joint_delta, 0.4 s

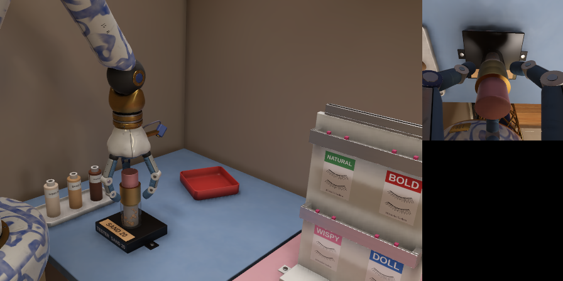R joints 29 18 13 130 -8 32 125, 387 -101 107, 0 0 -100, -71 -70 0, 55, tips 0 -35 147, 31 18 147, -30 17 146. Torso joints 562. Base. Camera -290 -610 543, 85 40 -35, 44 -90 4

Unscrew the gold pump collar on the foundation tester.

R434497427499541501786485t500508500i493496500m507496501 B500500500
